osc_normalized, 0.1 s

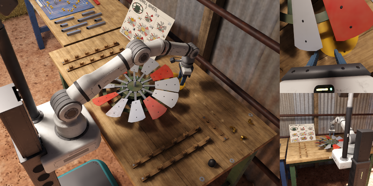R 760 20 60, -11 5 -99, 45 89 -1, 52. Base. Camera -102 -830 1202, 38 57 -73, 84 -53 2

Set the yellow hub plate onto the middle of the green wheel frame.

[-0.003, 0.074, -0.006, 0.030, 0.061, 0.041, 0.05, 0.000, 0.000, 0.000]
